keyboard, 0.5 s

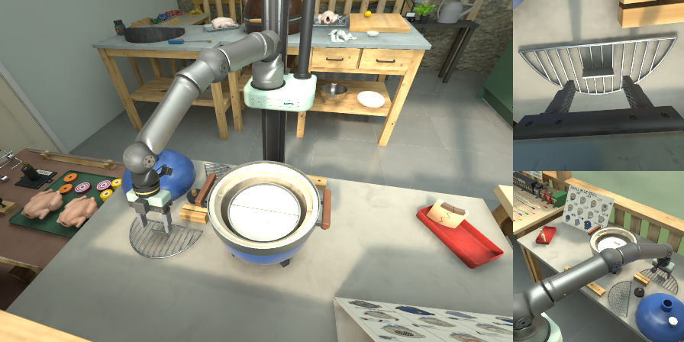R -329 587 407, -6 97 -25, 97 0 -24, 74. Base. Camera 644, -3 68 73, 100 4 0

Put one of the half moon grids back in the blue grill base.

> f28
